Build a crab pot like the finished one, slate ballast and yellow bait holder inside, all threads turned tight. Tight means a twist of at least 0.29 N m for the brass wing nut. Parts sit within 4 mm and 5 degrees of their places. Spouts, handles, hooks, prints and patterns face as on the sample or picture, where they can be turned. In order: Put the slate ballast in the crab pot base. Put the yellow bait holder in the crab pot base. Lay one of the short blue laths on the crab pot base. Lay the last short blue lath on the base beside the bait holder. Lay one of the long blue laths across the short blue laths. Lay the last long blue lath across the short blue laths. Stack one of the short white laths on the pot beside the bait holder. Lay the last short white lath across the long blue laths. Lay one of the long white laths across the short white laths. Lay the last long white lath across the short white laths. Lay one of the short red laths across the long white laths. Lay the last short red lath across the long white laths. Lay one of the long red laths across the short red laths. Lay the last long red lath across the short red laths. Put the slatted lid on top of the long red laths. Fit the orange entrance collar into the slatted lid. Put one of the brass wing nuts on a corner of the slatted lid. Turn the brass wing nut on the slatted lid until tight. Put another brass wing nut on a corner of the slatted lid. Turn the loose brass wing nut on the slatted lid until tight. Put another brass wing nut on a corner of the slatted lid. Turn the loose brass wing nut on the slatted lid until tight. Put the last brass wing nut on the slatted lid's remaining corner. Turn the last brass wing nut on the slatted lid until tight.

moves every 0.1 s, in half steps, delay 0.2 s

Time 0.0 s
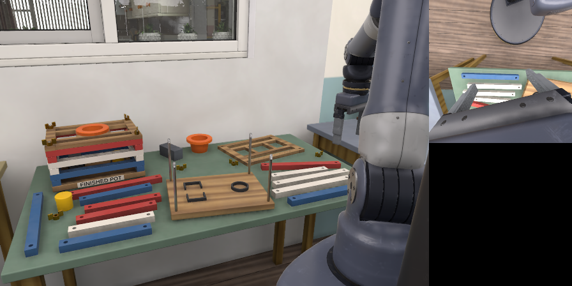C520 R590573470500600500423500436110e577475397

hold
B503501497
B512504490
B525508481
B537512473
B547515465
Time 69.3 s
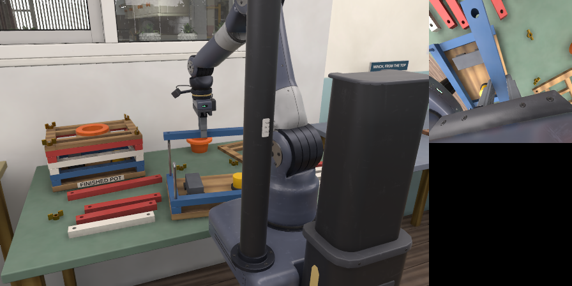C520 R487587518502600500479500598027e524481461

R501510498
R501510498
R501510498
R502508501
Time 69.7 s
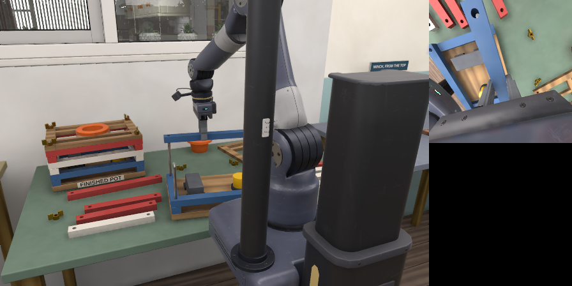C520 R487590518502600500479500598027e524481462

hold
R503498499
hold
hold
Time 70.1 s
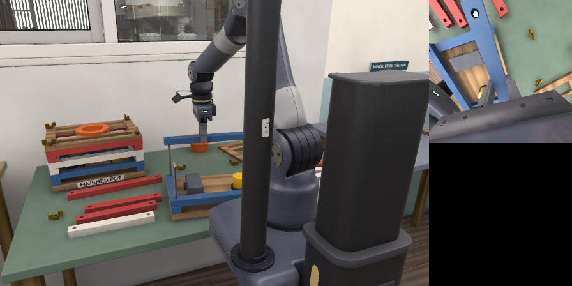C520 R487591518502600500479500598027e523482463

R500512500
R500528500
R501550498
R503566499
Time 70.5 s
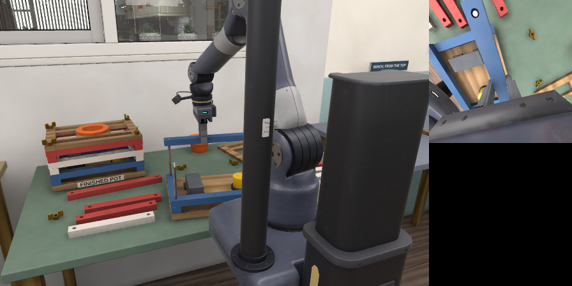C520 R487592518502600500479500598027e523482463

R503576499
R503576499
R500568500
R501560498
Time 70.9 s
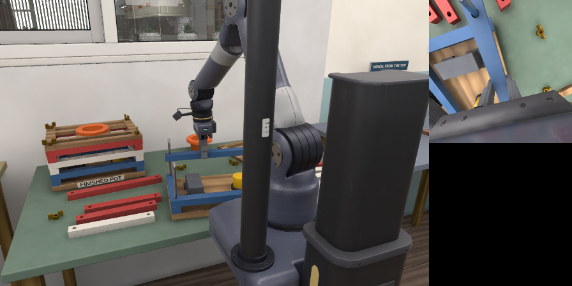C520 R487608518502600500479500598027e518486470

R501542498
R503526499499500502511
R503510499
hold
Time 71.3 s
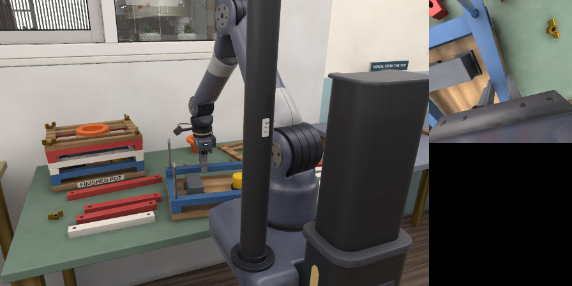C520 R487620518502600500479500598027e513492478

hold
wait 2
R501482498
R501458498
R503426499
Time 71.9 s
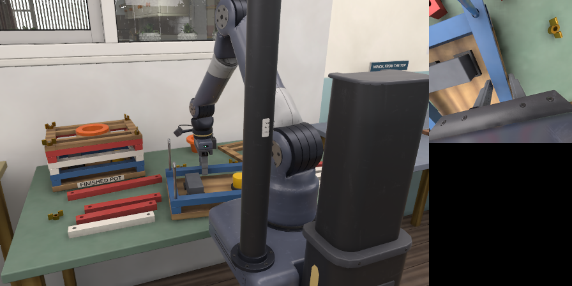C520 R487621518501600500479501598038e513493479

R503402499
R509384500
R523378503
R558400510
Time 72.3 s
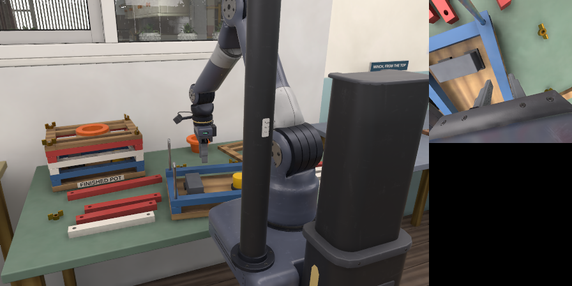C520 R488606518501600500479500598038e518486470

R595430517500498500500
R618462520500496500500
R629482521500496500500
R631494522498496499500
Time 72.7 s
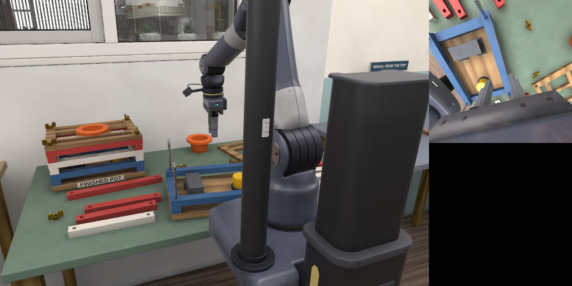C520 R496586520501600500479500598038e529479459

R633496523498496499500
R633494523500496500500
R634494521
R635494522501496498500
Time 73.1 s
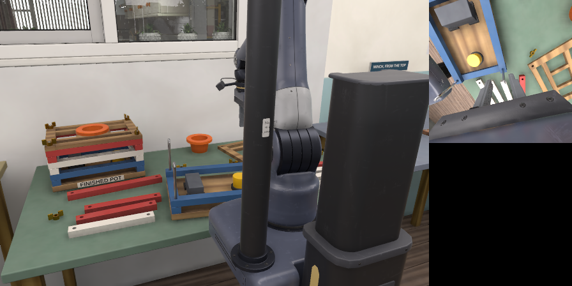C520 R526582526500600499475501597038e538478457

R631496522
R630504524500496500500
R625518521
R598556516
